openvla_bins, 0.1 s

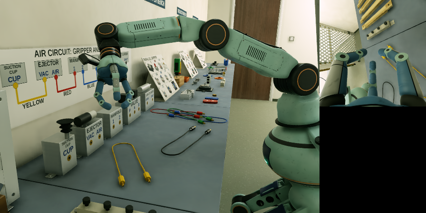R -116 -13 668, 21 82 -54, -19 57 80, 31, tips 0 -24 147, 20 12 147, -20 12 147. Base. Camera 371, 0 -97 -26

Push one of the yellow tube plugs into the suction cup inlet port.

128 134 130 128 128 128 57 128 128 128 128 128 128 128 128 128 128 128 128
